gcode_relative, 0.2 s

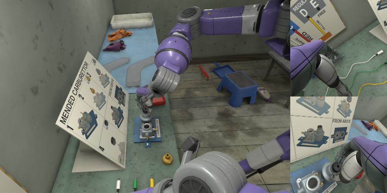R 515 -184 100, 0 0 -100, 54 -84 0, 34, tips 15 22 125, 24 71 125, 6 71 125, -10 40 66. L 537 237 200, 0 0 -100, -100 0 0, 96, tips 15 12 123, 21 -106 124, 4 -106 125, -13 -107 122. Camera 500 348 623, 2 -76 -65, -100 2 -6

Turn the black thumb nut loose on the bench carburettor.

T1 G91 G1 X0.2 Y0.9 Z0.3 A0.1 B-0.2 C-0.2 S34.2
